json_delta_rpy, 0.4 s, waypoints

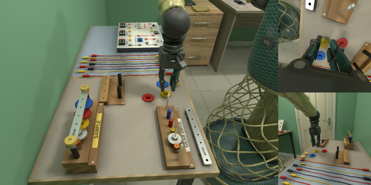R 608 47 66, 0 1 -100, 99 -13 0, 27. Camera 817 576 499, -14 -75 -65, -98 18 1

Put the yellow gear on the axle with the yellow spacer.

{"arm": {"position": {"x": -0.6, "y": 1.0, "z": -41.6}, "rotation": {"roll": -0.2, "pitch": 0.0, "yaw": 0.0}}}
